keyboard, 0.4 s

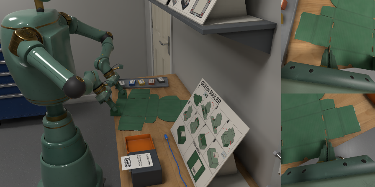R -176 685 1234, 52 85 -8, -13 -1 -99, 2. L -147 684 1443, 52 85 -8, -13 -1 -99, 2. Base. Camera 735, -2 44 90, 100 5 0

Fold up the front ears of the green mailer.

R> r1 x2 L> r1 s1 x2
